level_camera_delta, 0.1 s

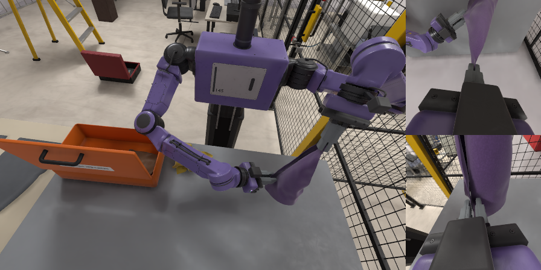R 275 617 299, 93 35 16, 17 0 -99, 13. L 329 377 277, -21 88 -42, 90 0 -44, 2. Base. Camera 1657, 4 78 62, 100 -4 0

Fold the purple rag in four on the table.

R502501502500500499496 L500500500500500500498
